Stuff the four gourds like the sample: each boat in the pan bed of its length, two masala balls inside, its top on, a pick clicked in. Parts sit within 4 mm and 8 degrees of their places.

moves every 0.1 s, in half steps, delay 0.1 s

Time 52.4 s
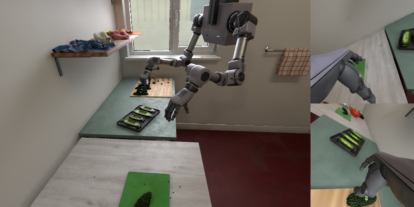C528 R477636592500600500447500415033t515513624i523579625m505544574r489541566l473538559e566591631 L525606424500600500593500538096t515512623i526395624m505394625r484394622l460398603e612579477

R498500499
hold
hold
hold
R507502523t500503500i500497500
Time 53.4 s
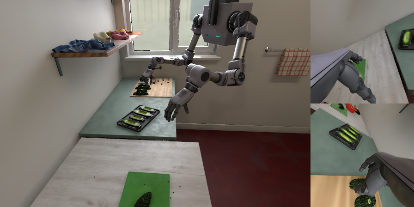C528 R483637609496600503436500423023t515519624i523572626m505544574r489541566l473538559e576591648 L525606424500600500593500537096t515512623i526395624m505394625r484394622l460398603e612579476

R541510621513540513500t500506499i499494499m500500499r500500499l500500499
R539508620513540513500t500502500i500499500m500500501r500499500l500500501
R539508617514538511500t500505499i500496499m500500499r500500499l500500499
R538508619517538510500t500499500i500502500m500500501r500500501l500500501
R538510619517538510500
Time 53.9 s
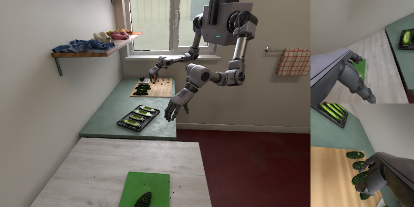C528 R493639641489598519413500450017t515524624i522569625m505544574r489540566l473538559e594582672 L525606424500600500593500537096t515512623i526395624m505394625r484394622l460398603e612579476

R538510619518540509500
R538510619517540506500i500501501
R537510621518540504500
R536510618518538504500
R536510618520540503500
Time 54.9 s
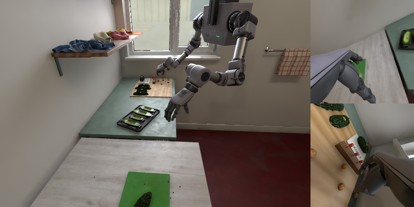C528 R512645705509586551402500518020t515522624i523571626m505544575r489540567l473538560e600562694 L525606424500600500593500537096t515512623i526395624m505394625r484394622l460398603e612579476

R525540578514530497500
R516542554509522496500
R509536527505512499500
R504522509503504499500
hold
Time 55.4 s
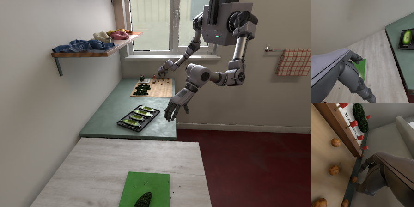C528 R517654717520582554406500534020t515522624i523571626m505544575r489540567l473538560e598569688 L525606424500600500593500537096t515512623i526395624m505394625r484394622l460398603e612579476

hold
hold
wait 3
R498510508i500498499r500500499
R495518516t500505500i499493499m500500499l500500499
R496526521t500501500i500499500
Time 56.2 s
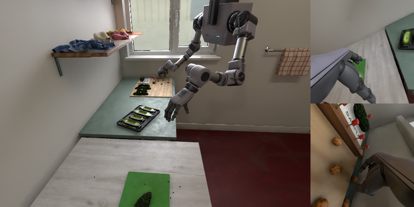C528 R517655718520581555406500534019t515522624i523570625m505544575r489540566l473538560e598570686 L525606424500600500593500537096t515512623i526395624m505394625r484394622l460398603e612579476

R499528521t500503500i500498500
R501524517t500498500i500503500
R502518513i500502500m500500501l500500501
R503510507
hold
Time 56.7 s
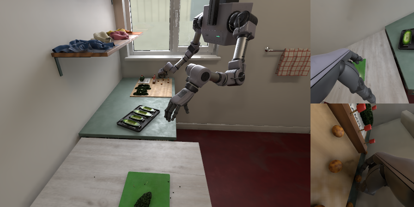C528 R517661723520581555406500534018t515523624i522569625m505544574r489540566l473538559e596573684 L525606424500600500593500537096t515512623i526395624m505394625r484394622l460398603e612579476

hold
Rt500503500i500497500
Rt500504500i500496500
Rt500504500
Rt500504500i500496500
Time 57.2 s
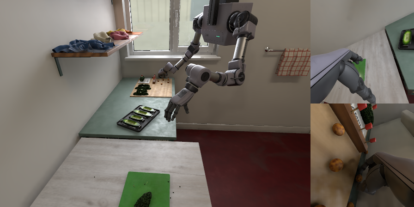C528 R517661723520581555406500534014t515526624i522567625m505544575r489540566l473538560e596573684 L525606424500600500593500537096t515512623i526395624m505394625r484394622l460398603e612579476

Ri500496500
Rt500503500i500495500
Rt500503500i500495500
Rt500503500i500495500
Rt500499500i500498499
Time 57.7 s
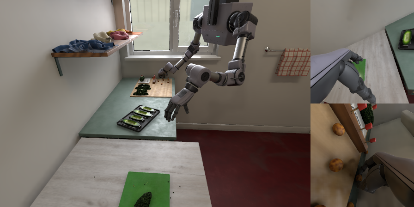C528 R517661723520581555406500534008t515530624i522562626m505544575r489540566l473538560e596573684 L525606424500600500593500537096t515512623i526395624m505394625r484394622l460398603e612579476

Rt500504499i499495498m500500499l500500499
Rt501509498i499491497m500500497r500500497l500500497
Rt501508498i499493498
R498492496t501505499i500496499m500500497r500500497l500500497
R494476487m500500497r500500497l500500498
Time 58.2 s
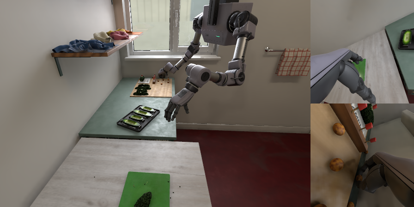C528 R517661722520581555406500534007t514530624i522560625m505544572r489540563l473538557e596573684 L525606424500600500593500537096t515512623i526395624m505394625r484394622l460398603e612579476

R491458476500496500500m500500497l500500498
R490448466500486500500m500500497r500501498l500501498
R487444448500476500500m500500497
R483446424500466500500t502506498i500495498r500501498
R480454399500458500500t502508498i500493498m500501498r500501498l500501498
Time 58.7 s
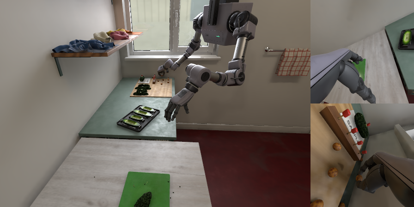C528 R513648711511581557402500519007t515530624i522561625m505544567r488541560l473539554e600565691 L525606424500600500593500537096t515512623i526395624m505394625r484394622l460398603e612579476

R477464383500452500500t502509498i499492498m500501498r500501498
R477478376500452500500i499491497m500500497r500501498l500501498
R477486372500450500500t502510497i499490496m500500498r500501498
R477494372498450499500m500500498l500501499
R477498372498450499500t502512497i499490497m500501499
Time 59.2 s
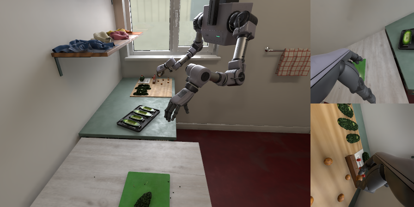C528 R507642679486581557403500475006t515531624i522560625m505544563r488543556l472540552e607571684 L525606424500600500593500538096t515512623i526395624m505394625r484394622l460398603e612579476

R477500369498450499500
R477502372499450502500
R477502372499450502500
R477502372498450499500
R474500370498448499500
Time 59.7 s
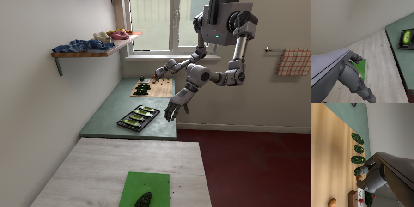C528 R500642646463581546423501436006t514532624i522560625m505545563r488543556l472540551e610585663 L525606424500600500593500538096t515512623i526395624m505394625r484394622l460398603e612579476

R474500370497448501500
R475500372498450499500
R476502371498448499500
R474500370498448499500
R476500371498448499500
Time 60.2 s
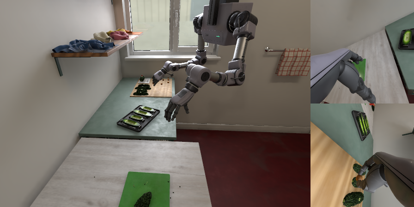C528 R493642612447581525459501409006t514532624i522560625m505545563r488543556l472540551e604593641 L525606424500600500593500538096t515512623i526395624m505394625r484394622l460398603e612579476

R475500372498450499500
R475502372497450498500
R473502371497450498500
R471500370498448499500
R473500371498448499500
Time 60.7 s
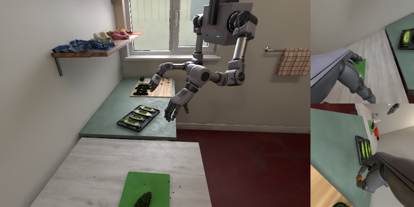C528 R486642578441581499502501400006t514532624i522560625m505545563r488543556l472540551e589595621 L525606424500600500593500538096t515512623i526395624m505394625r484394622l460398603e612579476

R473500371498448499500
R474502374499450497500
R472502373499450497500
R473504383498454499500
R478510398500460500500
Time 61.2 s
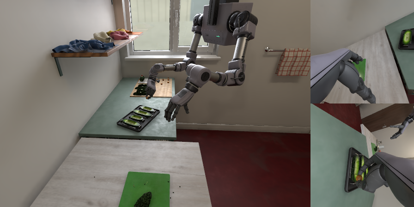C528 R479643545448581474545500411006t514532624i522560625m505545563r488543556l472540551e566588602 L525606424500600500593500538096t515512623i526395624m505394625r484394622l460398603e612579476

R484518422500468500500
R492526455498480499500
R497526482
hold
R500504500500500500500t503509497i499491497
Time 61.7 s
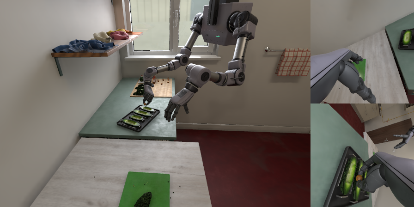C528 R477648533453581465559500419006t514532624i522560625m505545563r488543556l472540551e553579595 L525606424500600500593500537096t515512623i526395624m505394625r484394622l460398603e612579476

R500500500t503506498i499494498
Rt503505499i499495499m500499502r500499501l500499501
Rr500499502
Rm500499503l500499502
Rr500499502
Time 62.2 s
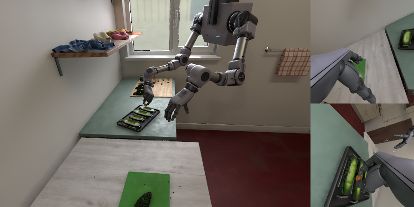C528 R477648533453581465559500419007t516531624i522561626m505544566r488542558l472539553e553579595 L525606424500600500593500537096t515512623i526395624m505394625r484394622l460398603e612579476

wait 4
R499500497
hold
hold
hold
R503516499
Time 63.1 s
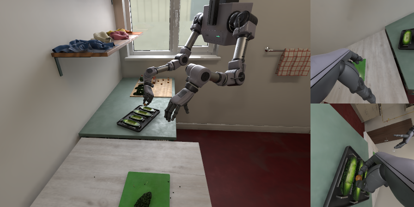C528 R477648532453581465559500419007t516531624i522561626m505544566r488541559l472539553e552579595 L525606424500600500593500537096t515512623i526395624m505394625r484394622l460398603e612579476

R505530499
R503532499t500506498m500500501
R500524500
R500514500
hold
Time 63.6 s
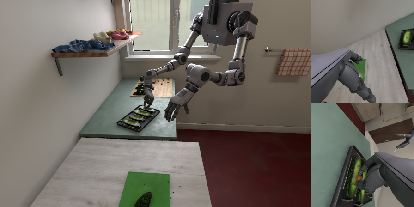C528 R478654532453581465559500419006t515531624i522561626m505544567r488541559l472539553e549577594 L525606424500600500593500537096t515512623i526395624m505394625r484394622l460398603e612579476

hold
Rt501504499i500496498
Rt500501500i500499500
Rt500499500i500501500
hold
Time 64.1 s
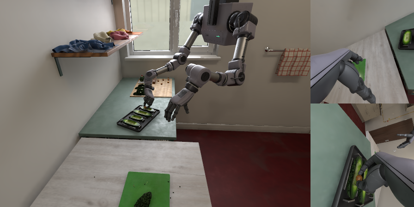C528 R478654532453581465559500419008t515530624i522562626m505544567r488541559l472539553e549577594 L525606424500600500593500537096t515512623i526395624m505394625r484394622l460398603e612579476

Rt500499500i500501500
Rt500499500i500501500
Rt500498500i500502500
Ri500503500m500500502r500500502l500499502
Rt500499500m500500504r500499504l500499504
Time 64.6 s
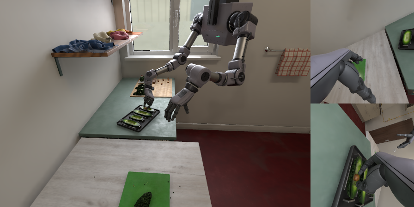C528 R478654532453581465559500419011t515528624i522564626m505544567r488541559l473539553e549577594 L525606424500600500593500537096t515512623i526395624m505394625r484394622l460398603e612579476

Rt500501500m500500505r500499505l500499504
Ri500500499m500500504r500499504l500499503
Rm500500503r500500503l500499502
Ri500499500
R500498500t500497500i500502500l500500501
R500492500t500494500i500506500
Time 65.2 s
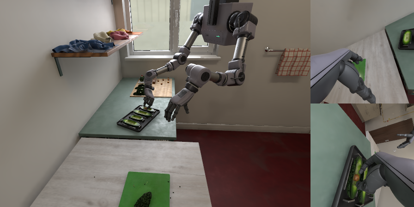C528 R478654532453581465559500419011t515528624i522565626m505544574r489540566l473537559e550577594 L525606424500600500593500537096t515512623i526395624m505394625r484394622l460398603e612579476

R500482500t500494500
R500464500
R501448503501502498500
R502442520501512498500
R503444542501524498500
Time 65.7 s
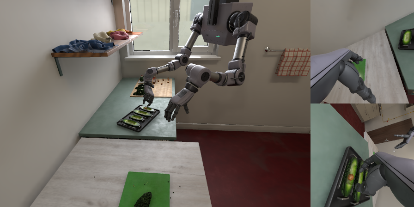C528 R478646533453581466558500419020t515522624i523571625m505544574r489540566l473537559e556581595 L525606424500600500593500537096t515512623i526395624m505394625r484394622l460398603e612579476

R505454576501534498500
R507464605501542498500
R506476625501548498500
R506488625500548500500
R504496629500550500500
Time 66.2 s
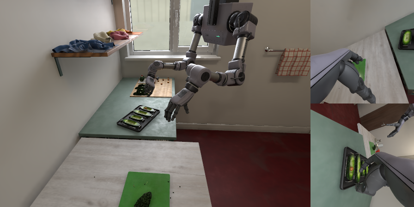C528 R479636557446583484527500404020t515522624i523571625m505544574r489540566l473537559e574592610 L525606424500600500593500537096t515512623i526395624m505394625r484394622l460398603e612579476

R504500629501550498500
R504500629501550498500
R503500626500548500500
R503500626500548500500
R504500629501548498500
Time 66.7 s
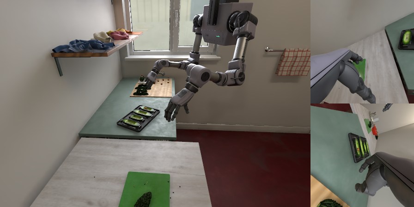C528 R480635591445583509483499401020t515522624i523571625m505544574r489540566l473537559e587595632 L525606424500600500593500537096t515512623i526395624m505394625r484394622l460398603e612579476

R504500624501546498500
R501500625501548498500
R502502628500548500500
R502500628500548500500
R504502629500548500500
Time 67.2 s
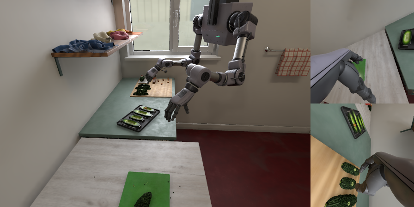C528 R481635625455584530444499417020t515522624i523571625m505544574r489540566l473537559e592590655 L525606424500600500593500537096t515512623i526395624m505394625r484394622l460398603e612579476

R502500628501548498500
R501502629501550498500
R501500629500550500500
R501502629500550500500
R502500632500550500500
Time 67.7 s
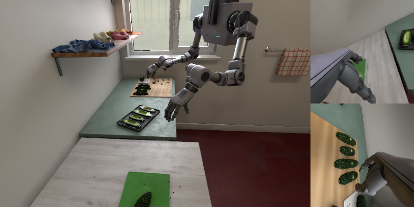C528 R483635658473585544414500448020t515522624i523571625m505544574r489540566l473537559e591579676 L525606424500600500593500537096t515512623i526395624m505394625r484394622l460398603e612579476

R501500629500548500500
R500502631500548500500
R502506632498550499500
R503512630498550499500
R504518617500544500500
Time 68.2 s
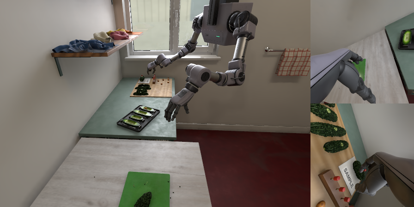C528 R484636693494586550401500489020t515522624i523571625m505544574r489540566l473537559e585567689 L525606424500600500593500537096t515512623i526395624m505394625r484394622l460398603e612579476

R505524604500540500500
R506532586500536500500
R507540572500532500500
R510550557500528500500
R508554545500526500500
